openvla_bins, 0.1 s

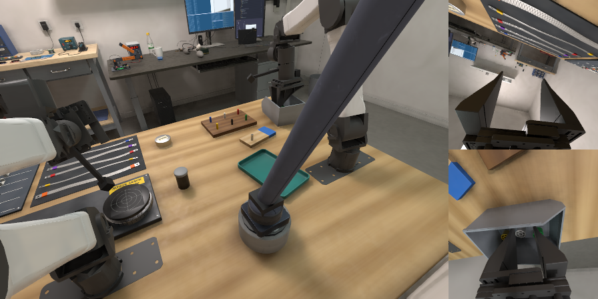R 201 -174 791, 16 85 50, -26 -45 85, 35. L -350 -9 521, -39 -17 91, -85 46 -28, 75. Camera 385, -6 -81 -59

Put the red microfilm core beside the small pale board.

128 133 129 127 128 126 120 128 128 128 128 128 128 255
